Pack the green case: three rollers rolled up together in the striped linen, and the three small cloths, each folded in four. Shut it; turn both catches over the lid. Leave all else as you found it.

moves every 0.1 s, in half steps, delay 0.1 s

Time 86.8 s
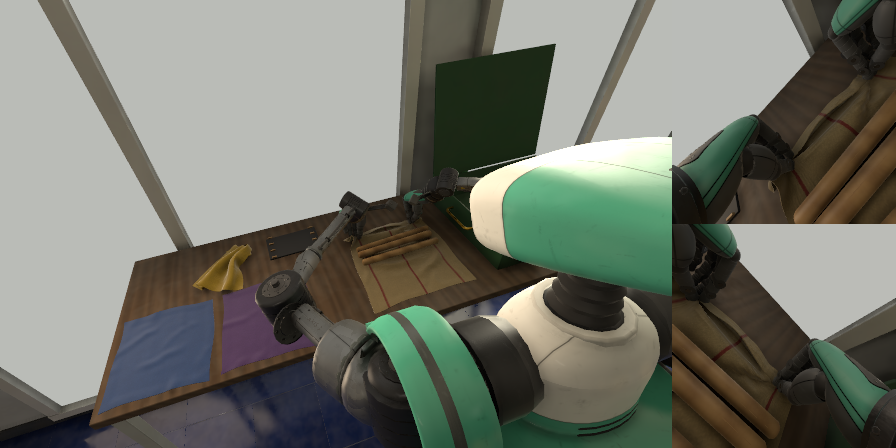C539 R548670458500600500445500584000t513544623i522545624m504547625r487547621l473549609e635609396 L503668444500600502506502400000t515462625i521449625m504452626r488453622l472451609e467621342

Lt504467485i499516493m501510495
R500506500 L497508501
R501506498 L498508499
L497508498m503508496
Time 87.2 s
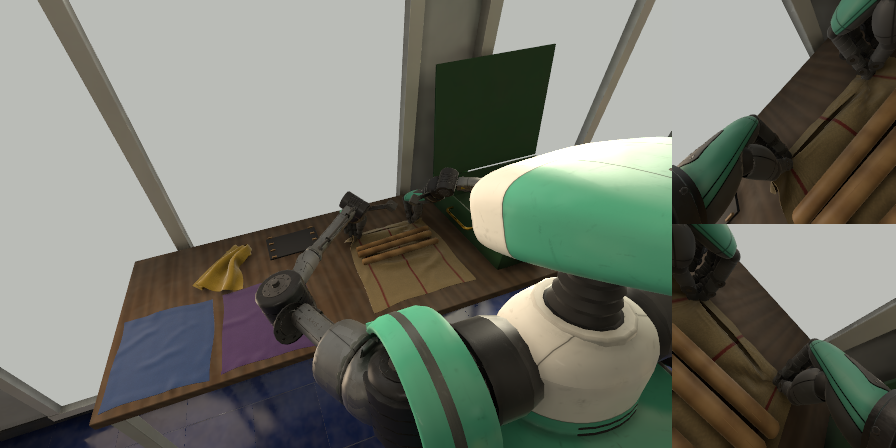C539 R548670458500600501445499584000t514545623i522545624m505548625r487547621l473549609e636609396 L503668444500600502506502400000t513461625i517449625m502453625r488453622l472451609e467621342

R502506497 L498508496
L498508496
R502506497 L499508495m500509495
R502506497
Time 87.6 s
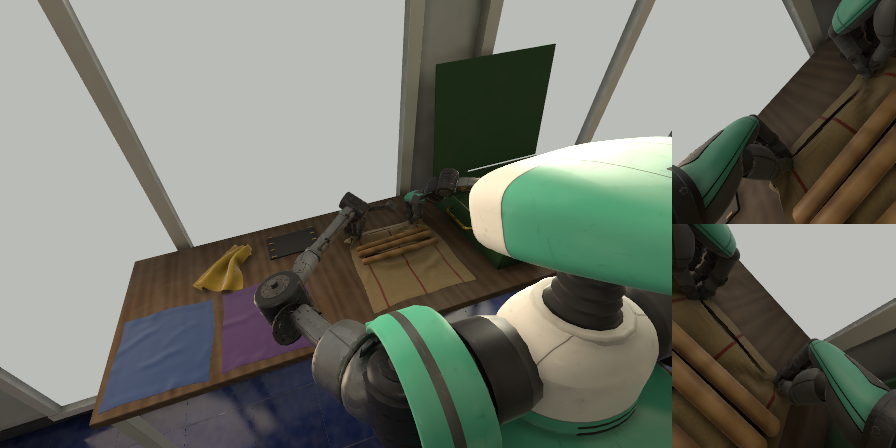C539 R548670457500600501445499584000t514545623i522546624m505548625r487547621l473549609e636609396 L503668444500600502506502400000t514461625i517449625m506452626r488453622l472451609e466621342

R505506496 L499508495
hold
R504506498 L499508495
R504508498
